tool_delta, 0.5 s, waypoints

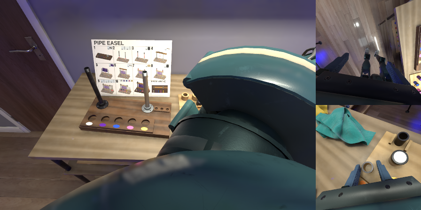R 530 550 396, 42 79 -45, -73 0 -69, 46. L -388 246 -33, 0 100 0, 56 0 83, 110. Base. Head -56 48. Camera 582, 0 74 67, 100 0 0

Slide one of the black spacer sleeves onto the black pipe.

R500500500500500499454 L500500500 B500500500
